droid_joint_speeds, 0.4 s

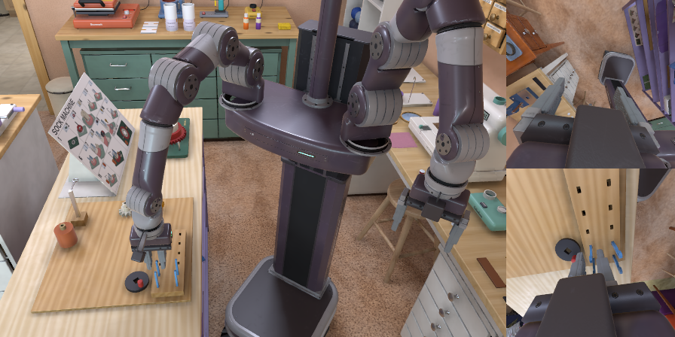R joints -3 52 37 66 0 25 145, 490 -170 903, 0 0 -100, -61 79 0, 24. L joints 43 12 6 129 0 32 -44, 273 389 1153, 0 0 -100, 0 -100 0, 94. Torso joints 869. Base. Camera 924 372 1738, -68 -40 -62, -53 85 3

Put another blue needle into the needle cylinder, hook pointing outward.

[0.00, 0.00, 0.00, 0.00, 0.00, 0.00, 0.00, 1.00, 0.00, 0.00, 0.00, 0.00, 0.00, 0.00, 0.00, 0.00, 0.000, 0.000, 0.000, 0.000]
